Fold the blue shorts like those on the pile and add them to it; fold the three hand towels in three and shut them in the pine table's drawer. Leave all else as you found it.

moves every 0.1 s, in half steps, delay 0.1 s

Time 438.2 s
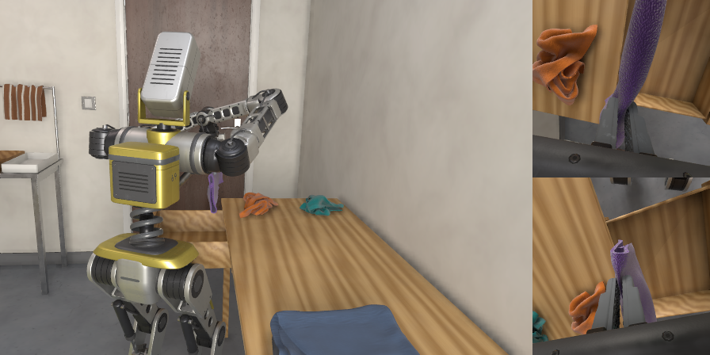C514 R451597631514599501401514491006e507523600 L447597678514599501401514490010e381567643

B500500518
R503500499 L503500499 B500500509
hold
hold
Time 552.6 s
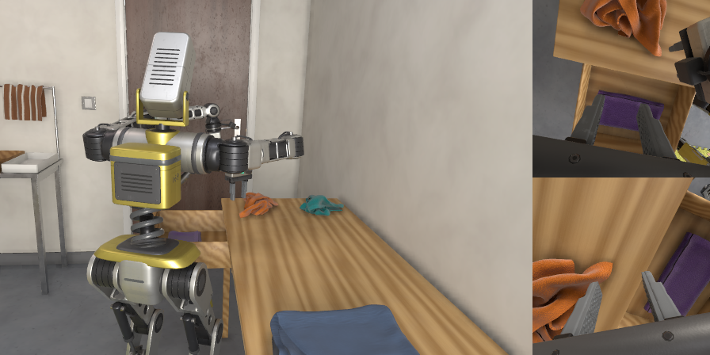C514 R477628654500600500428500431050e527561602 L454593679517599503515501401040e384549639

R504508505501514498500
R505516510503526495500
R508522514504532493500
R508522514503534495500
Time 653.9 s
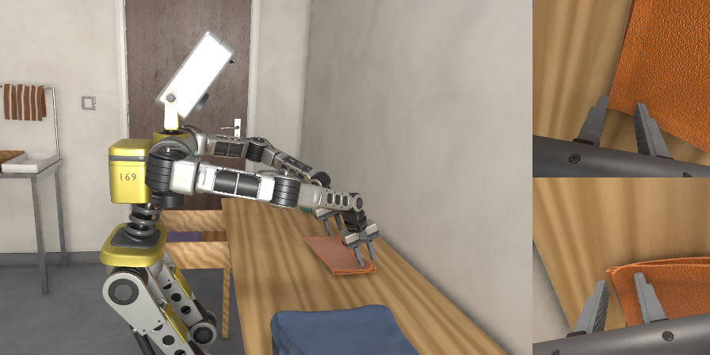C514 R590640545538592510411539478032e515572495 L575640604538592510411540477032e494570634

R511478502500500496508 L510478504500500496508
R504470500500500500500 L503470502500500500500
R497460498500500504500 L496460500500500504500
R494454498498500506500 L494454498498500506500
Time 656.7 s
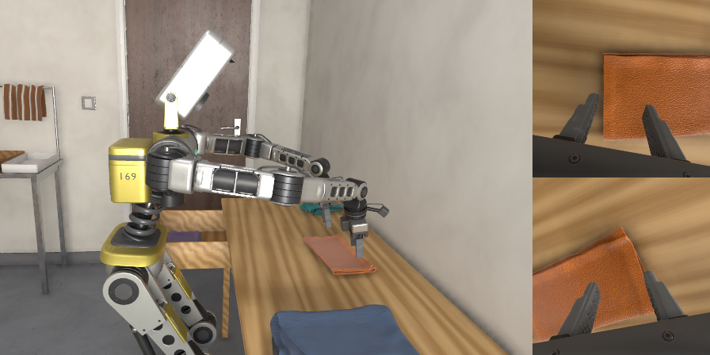C514 R579633543516597519512517402054e515568487 L564633600521598494508492401054e491569640

R491512499494468498500 L493512496489470502500e496500507
R496508500496480500500 L495508497493480500500e496500507
hold
hold
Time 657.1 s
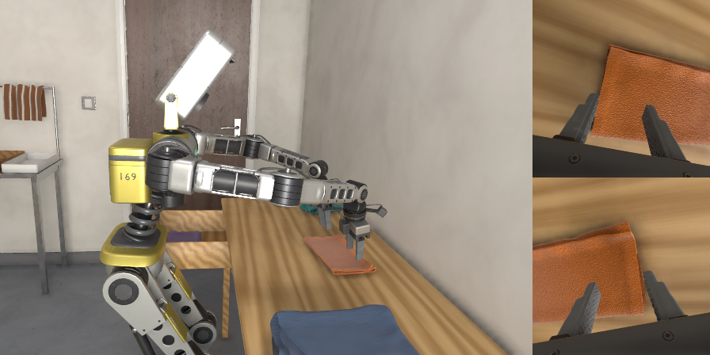C514 R577634543513598518527513405054e515568488 L563634600521597491523487404054e490570641

hold
R499516497502502501500 L501514503499502502500
R499532497502502504500 L501530503498502503500
R500538496 L502538501495502504500
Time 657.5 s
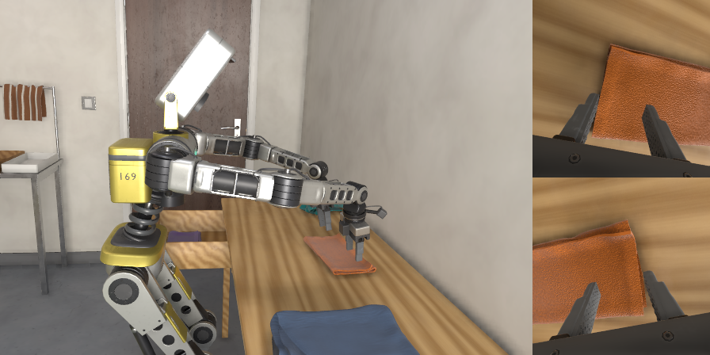C514 R577638543512598518526515405054e515570489 L563637600519598490522486403054e490572640

R499536497501500503500 L500538500
R499536497502500504500 L500538500496502502500
R498536499 L502536501498502503500
R501522498 L502522501
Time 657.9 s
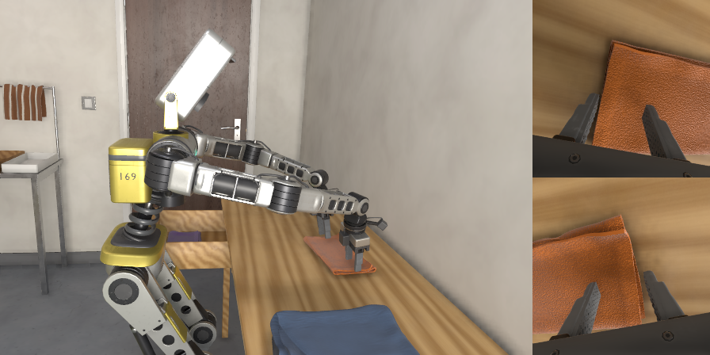C514 R577646542510598520526517405054e514575491 L563646600517598487521484404054e491576638

R500508500
hold
R500500500
hold
R500502500 L500502500
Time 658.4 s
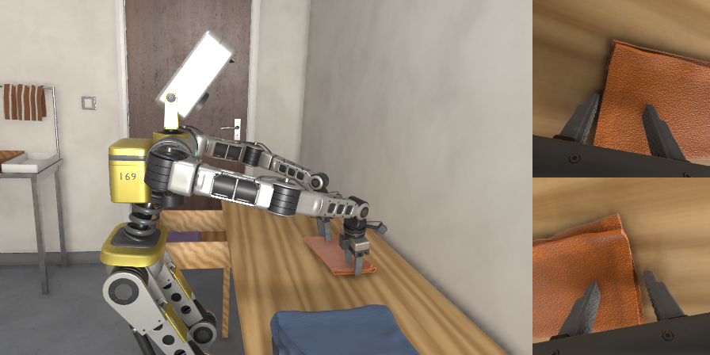C514 R577647542510598519526516405054e514576492 L563646600517598488521484404054e491577638

L500506500
R500502500 L501508498
R502502501 L503508499
R502504501 L501506498
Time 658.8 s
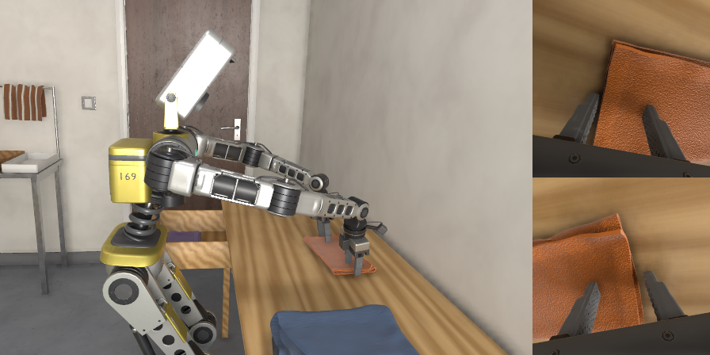C514 R577647542510598519526516405054e514576492 L564648600517598488521484404054e491577637

L501506498
L501508498
R500502500 L501508498
R500504500 L501508498
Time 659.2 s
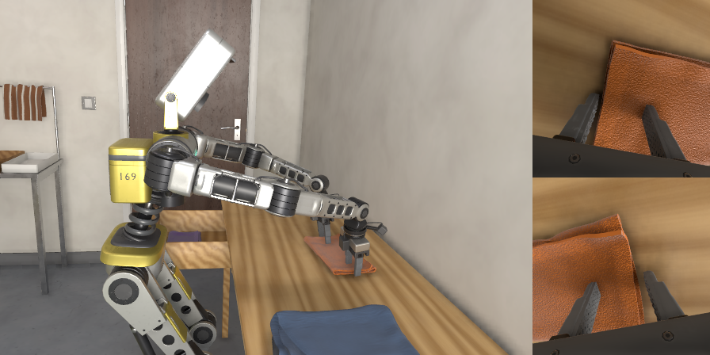C514 R577647543510598520526516405054e514576493 L564649600517598488521484404054e491578636

hold
hold
R502504501
hold
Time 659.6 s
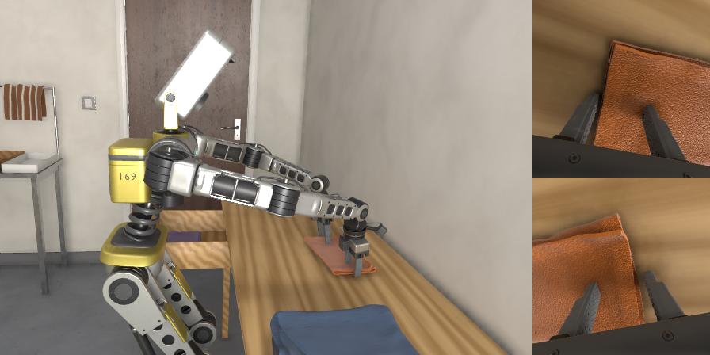C514 R577648543510598519526516405054e514577493 L564649600517598488521485403054e491578636

R502504501
R500504500 L500506500
hold
hold
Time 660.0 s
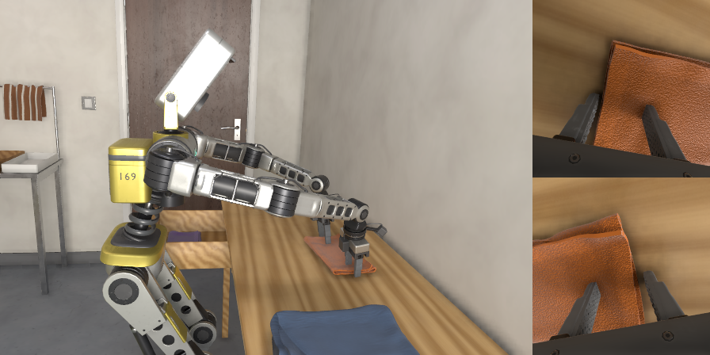C514 R577648543510598520526516405054e514577493 L564649600517598488521485403054e491578636

R502502501
hold
hold
R500502500499500502492 L501506498498500499492
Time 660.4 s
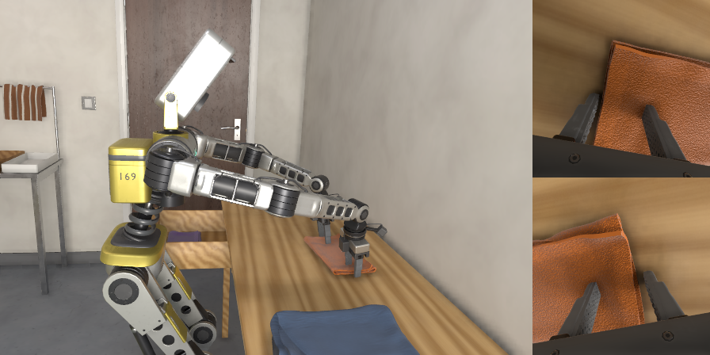C514 R578649543510598520526516405054e514577493 L564649600517598488521484403054e491578636

R500502504 L502506497
R498502506500502500492 L502506494499500502490
R497502508 L503506492500500500490
R500502507500500500491 L502504494500500500494
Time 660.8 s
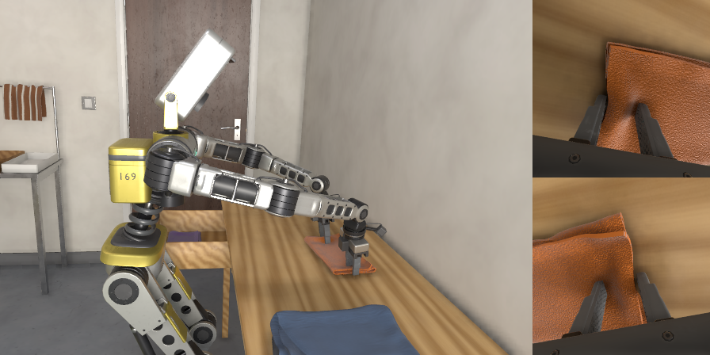C514 R577649544510598519525517405038e514577494 L564649599517598487521484404036e491578636

R498502511 L503506492
R499504509500500500492 L503506492502500501490
R499504509 L501504491500500500490
R498504506500500500492 L502508494500500500492
